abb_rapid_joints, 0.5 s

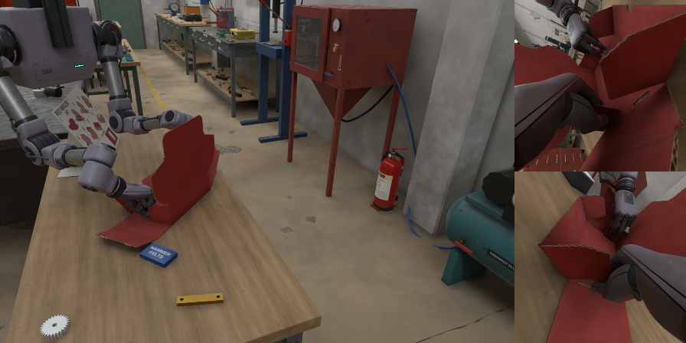R joints 24 -3 80 40 -90 -80, 550 -119 801, 14 11 -98, 10 99 12, 0, tips 13 47 121, 21 49 125, 5 51 124, -12 42 57, -27 39 52. L joints 11 -9 96 27 -71 -83, 561 122 816, 48 3 -88, -27 95 -12, 0, tips 15 -39 124, 21 -51 124, 5 -51 125, -12 -43 56, -28 -40 51. Torso joints 456. Base. Camera 1364 -749 1447, -47 76 -45, 85 53 1
T_ROB_R: MoveAbsJ [24.3,-3.1,79.6,40.0,-89.9,-80.2], vmax, fine, tool0;
T_ROB_R: g_MoveTo 0.0;
T_ROB_R: Set_thumb [12.7,47.3,121.3];
T_ROB_R: Set_index [20.6,49.2,124.5];
T_ROB_R: Set_middle [5.0,51.5,123.7];
T_ROB_R: Set_ring [-11.6,41.5,56.7];
T_ROB_R: Set_little [-27.4,38.6,51.9];
T_ROB_L: MoveAbsJ [11.4,-9.0,96.5,27.0,-71.5,-83.2], vmax, fine, tool0;
T_ROB_L: g_MoveTo 0.0;
T_ROB_L: Set_thumb [15.1,-38.8,123.7];
T_ROB_L: Set_index [20.8,-50.7,123.7];
T_ROB_L: Set_middle [5.0,-51.5,125.2];
T_ROB_L: Set_ring [-11.8,-43.4,55.9];
T_ROB_L: Set_little [-27.8,-40.2,50.6];
Set_torso [456.0];
Set_base [0.0,0.0,0.0];

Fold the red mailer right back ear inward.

T_ROB_R: MoveAbsJ [25.0,-2.7,79.1,40.3,-91.0,-79.1], vmax, fine, tool0;
T_ROB_R: g_MoveTo 37.5;
T_ROB_R: Set_thumb [14.0,20.5,123.7];
T_ROB_R: Set_index [22.8,72.9,125.7];
T_ROB_R: Set_middle [5.0,73.3,125.5];
T_ROB_R: Set_ring [-11.5,41.0,65.5];
T_ROB_R: Set_little [-27.2,38.0,60.5];
T_ROB_L: MoveAbsJ [11.5,-8.9,95.8,27.2,-71.6,-83.0], vmax, fine, tool0;
T_ROB_L: Set_thumb [21.1,-59.8,114.7];
T_ROB_L: Set_index [19.7,-34.1,114.6];
T_ROB_L: Set_middle [5.0,-43.5,122.1];
T_ROB_L: Set_ring [-11.7,-43.5,55.9];
T_ROB_L: Set_little [-27.3,-39.5,51.2];
